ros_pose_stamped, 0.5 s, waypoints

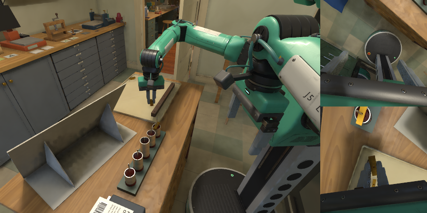R 536 -186 139, 0 1 -100, 99 13 0, 13. L 332 208 330, 0 0 -100, 0 -100 0, 110. Base. Camera 556 487 614, -8 -80 -60, -100 7 3
right_pose: {position: {x: 0.5360, y: -0.1861, z: 0.1395}, orientation: {x: -0.659, y: -0.752, z: -0.001, w: 0.004}}
right_gripper: {position: 0.0133}
left_pose: {position: {x: 0.3323, y: 0.2082, z: 0.3298}, orientation: {x: -1.000, y: 0.000, z: 0.001, w: 0.001}}
left_gripper: {position: 0.1100}
base: {forward: 0.0000, left: 0.0000, turn_left: 0.000}

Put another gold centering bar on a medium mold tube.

right_pose: {position: {x: 0.5277, y: -0.0524, z: 0.1586}, orientation: {x: -0.842, y: -0.539, z: 0.002, w: 0.005}}
right_gripper: {position: 0.0000}
left_pose: {position: {x: 0.3325, y: 0.2093, z: 0.3296}, orientation: {x: -1.000, y: 0.000, z: 0.001, w: 0.001}}
base: {forward: -0.0001, left: -0.0002, turn_left: 0.000}
